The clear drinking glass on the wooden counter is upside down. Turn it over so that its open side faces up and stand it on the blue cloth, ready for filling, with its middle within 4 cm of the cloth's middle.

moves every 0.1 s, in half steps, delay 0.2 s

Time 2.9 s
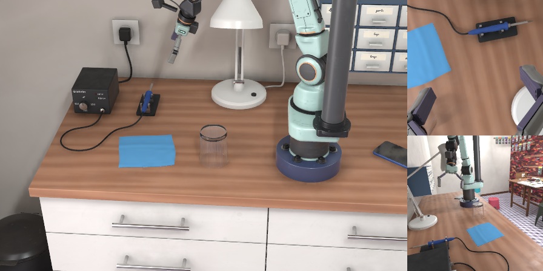C532 R474694669463591520505480598092e544613633

hold
R500502497
R499508489501496496500
R499520473504488493500
R500534453506478487500
R502548434509468479500
R507560415512460473500
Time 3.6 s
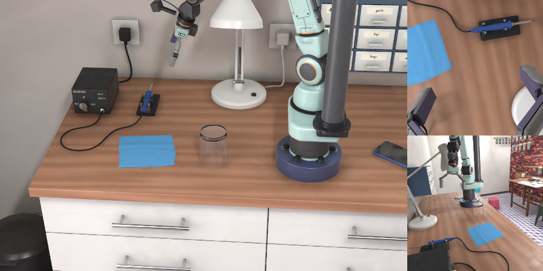C532 R473697665466592519499479598092e542613633

R516568402517450467500e459510474
R528574394521442462500e454512465
R541574391526434459500e452514455
R552572393530428457500e454516449
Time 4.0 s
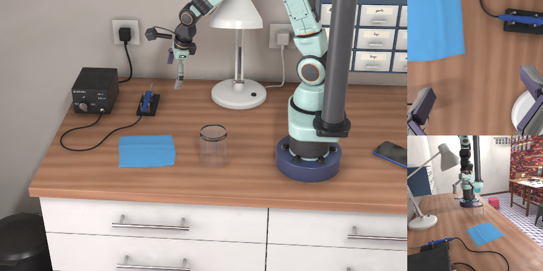C532 R476708649478595520467473591092e536615630

R563566399533422457500e456518440
R568558411536418457500e461520431
R572546425540416458500e469520425
R570534441542416462500e477520421
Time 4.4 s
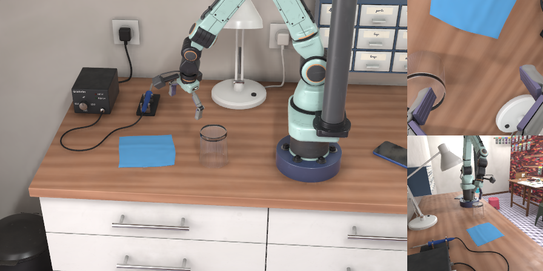C532 R484719633490595529430472565092e530617623

R565524453542418465500e485520420
R555514465541424469500e493520424
R544506474540430473500e497520428
R535500482536440478500e504518436
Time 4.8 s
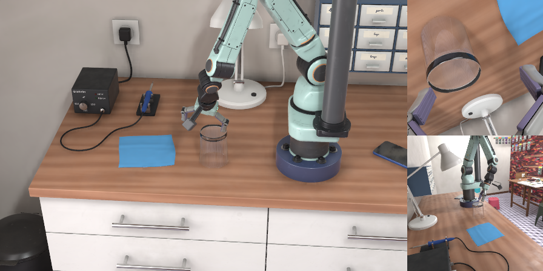C532 R497725622490586550402484509092e525621606

R527496486531450481500e508514447
R519496490524460486500e509512458
R511496493518472491500
R505498497
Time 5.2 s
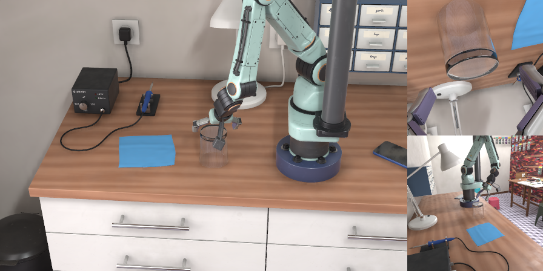C532 R502725619482576562403497475092e526624596

hold
hold
R500500500500500500500
hold
hold
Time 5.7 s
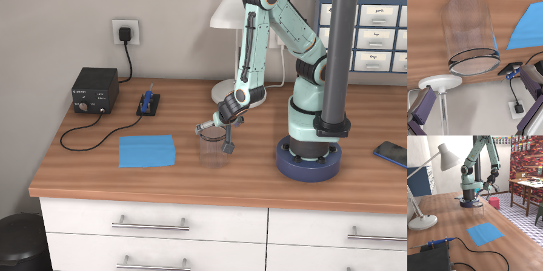C532 R503725619479574564405500468092e526625594

R499510507
R496524515
R491550526
R489568535
R490570534
R491558526
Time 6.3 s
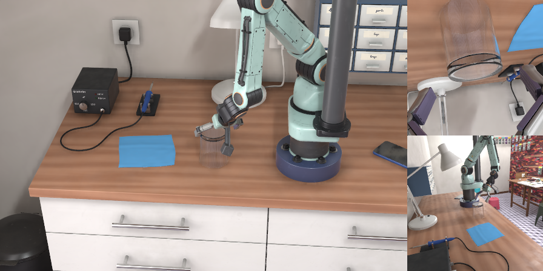C532 R502730622479574564405500468092e519630592

R493540518
R497524510
R499512504
hold
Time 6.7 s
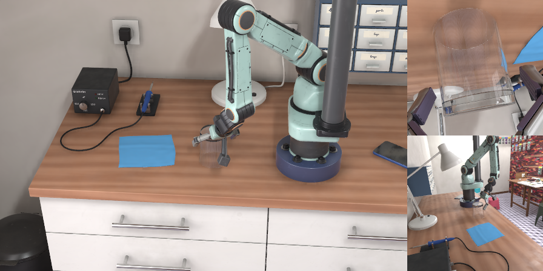C532 R501740626479574564405500468092e512638591

hold
R500500500500500500469
hold
hold
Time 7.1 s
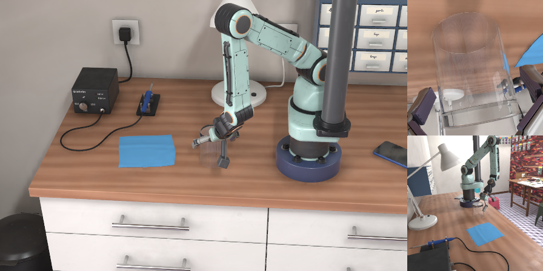C532 R501741627479574564405500468092e512639591

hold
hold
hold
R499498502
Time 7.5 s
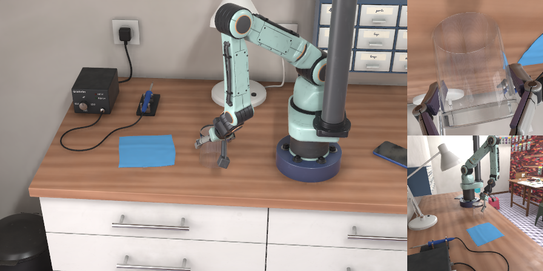C532 R501740627479574564405500468073e512639591

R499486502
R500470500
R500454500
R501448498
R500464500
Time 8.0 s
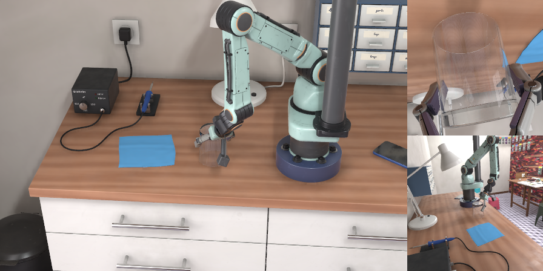C532 R501738627479574564405500468073e515635592

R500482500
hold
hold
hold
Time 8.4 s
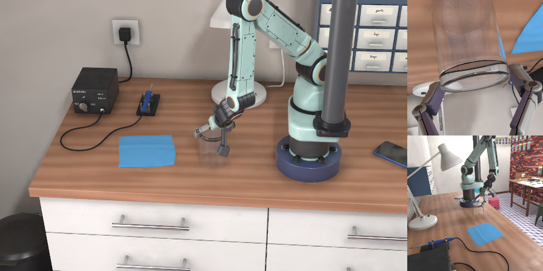C532 R501732627479574564405500468074e518630594

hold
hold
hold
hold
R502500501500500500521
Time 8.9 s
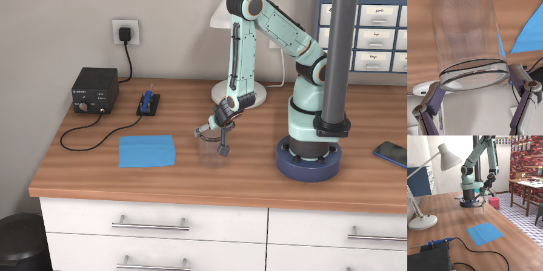C532 R501732627479574564405500468071e518630594

hold
hold
hold
hold
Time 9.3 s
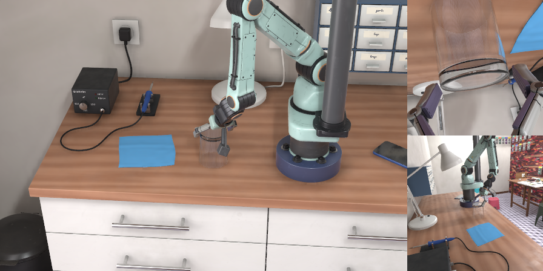C532 R501732627479574564405500468092e518630594

R498510499
R498522499
R498536499
R500544500
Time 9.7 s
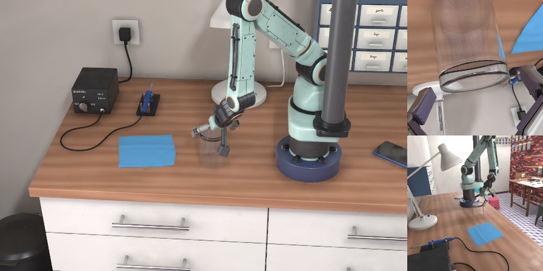C532 R501733627479574564405500468092e517632594

R500538500
R500528500
hold
R500506500
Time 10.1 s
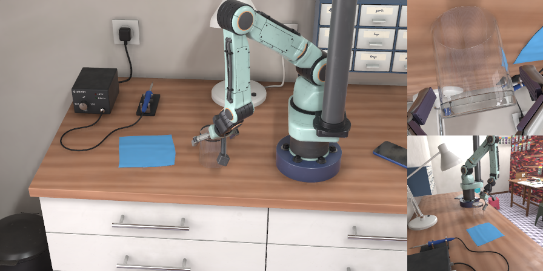C532 R500740627479574564405500468092e512638591

hold
R500500500500500500469
hold
hold
hold
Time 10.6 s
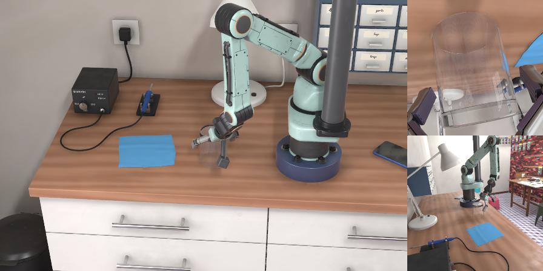C532 R500740627479574564405500468092e512639591

hold
hold
hold
R500488500
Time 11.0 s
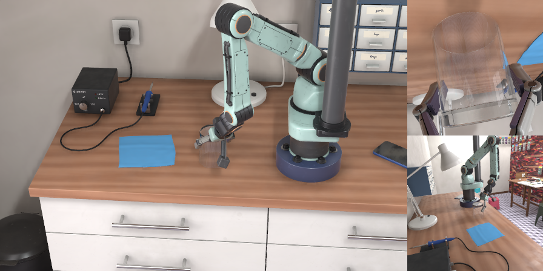C532 R501740627479574564405500468073e512639591

R500474500
R502458501
R502448501
R500458500
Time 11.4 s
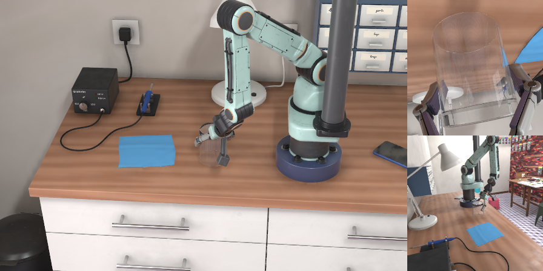C532 R501737627479574564405500468073e514635592

hold
hold
hold
R491500492492490488500
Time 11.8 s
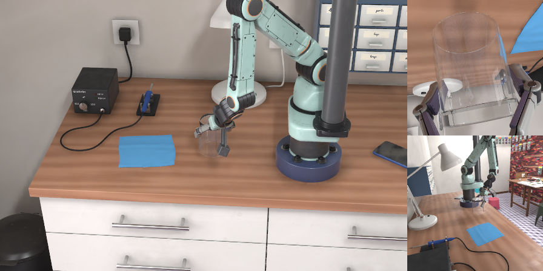C532 R501732627479574564405500468073e518630594

R481502485484480472500
R469504475473466452500
R463504467466456438500
R457506462459448430500
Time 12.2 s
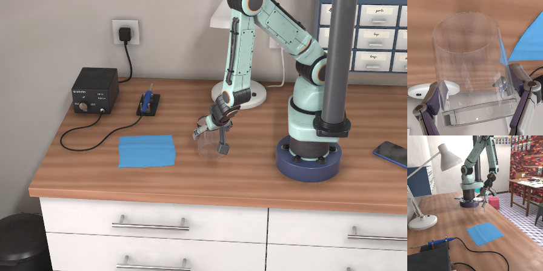C532 R498732625484581556409511459073e519627599

R452506461455444426500
R451506459455444426500
R452504461456444425500
R453504459456444425500
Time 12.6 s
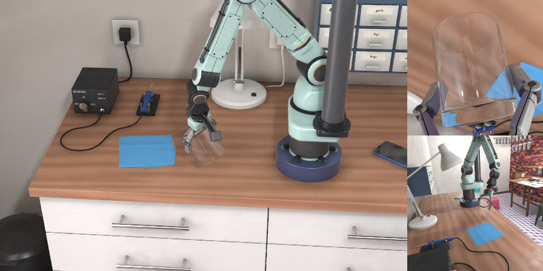C532 R490734618509595531437530429073e516627610

R454504462454444423500
R454506462454444423500
R454510462456444425500
R457522462458446429500
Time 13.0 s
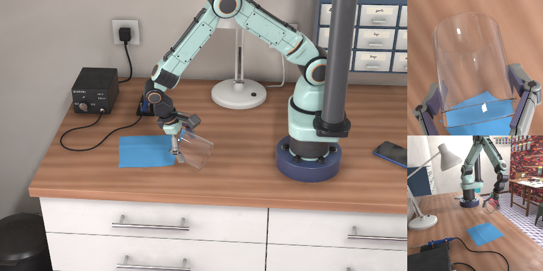C532 R482735611545588515479526406073e504640611

R460534464461450434500
R471542476471464450500
R483544486483478470500
R492534494
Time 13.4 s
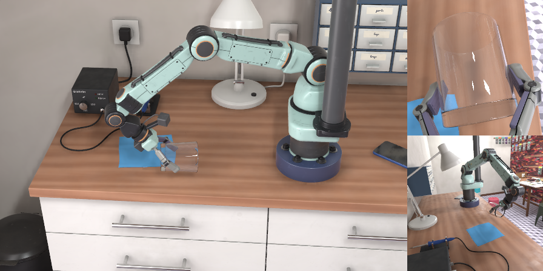C532 R475740605573567514515504401073e493667607

R497524497
hold
R498504499500500500500
hold
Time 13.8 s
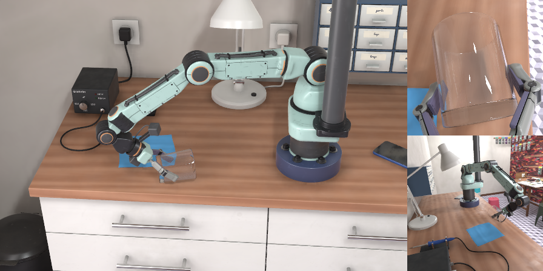C532 R474745604576564514519500402073e492675607

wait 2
R500500500
R500504500
R500508500
R500498500
hold
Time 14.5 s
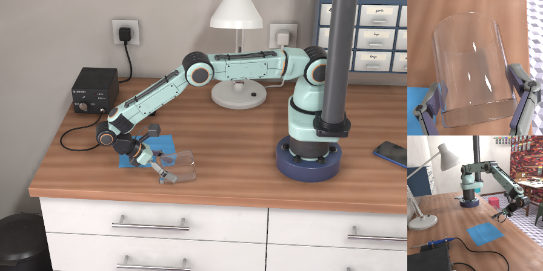C532 R474745604576564515519500402073e492676607

hold
hold
hold
hold
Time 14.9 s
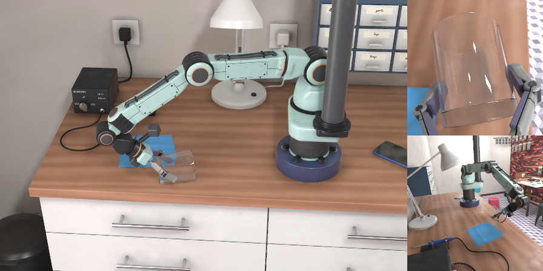C532 R474745604576564514519500402073e492676607

R500500500500500500519
hold
hold
hold
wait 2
